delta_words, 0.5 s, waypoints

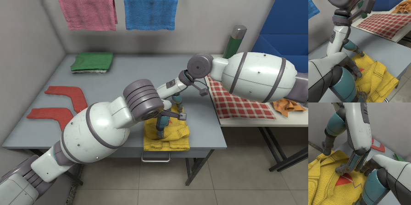R 53 534 429, 1 100 -1, -100 1 1, 110, tips 21 -7 153, 30 124 154, 6 123 154. L 35 510 316, 5 98 -17, -25 -16 -95, 45, tips 21 -25 153, 30 -91 154, 6 -90 155. Base. Head 0 49. Camera 1354, 0 75 66, 100 0 0

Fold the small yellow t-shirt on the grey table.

R down 7 near 1i500500500m500500500 L close 1t500500500i500500500m500500500 B500500500
